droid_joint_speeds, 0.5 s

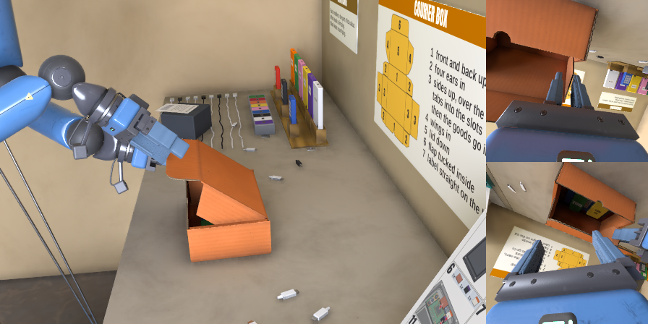R joints -25 -15 128 -15 -68 -15, 468 -92 199, 73 8 -68, -47 78 -41, 94. L joints -42 -13 97 -69 -49 83, 486 61 113, 93 11 -34, -13 99 -4, 20. Torso joints 719. Base. Camera 615 -985 557, -2 92 -40, 100 -1 -6

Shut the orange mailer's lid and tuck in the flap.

[0.00, 0.00, 0.00, 0.00, 0.00, 0.00, 0.00, -0.02, -0.19, 0.37, 0.38, -0.13, -0.37, 0.76, 0.000, 0.000, 0.000, 0.000]
